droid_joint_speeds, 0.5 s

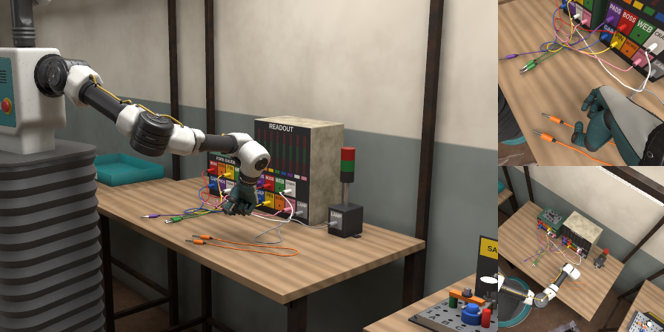R joints -5 66 79 94 -76 -20, 304 -517 925, -46 32 -83, 88 27 -38, 12, tips 17 27 107, 17 66 108, 6 43 75, -10 40 66, -21 40 59. Torso joints 457. Base. Camera -990 -1556 1435, 79 58 -21, 59 -80 0

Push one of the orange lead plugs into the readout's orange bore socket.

[-0.06, -0.06, -0.31, 0.61, -0.09, -1.25, 0.87, 0.000, 0.000, 0.000, 0.000, 0.000, 0.000, 0.000, 0.000, 0.000, 0.000, 0.000, 0.000, 0.000, 0.000, 0.000, 0.000, 0.000, 0.000, 0.000]
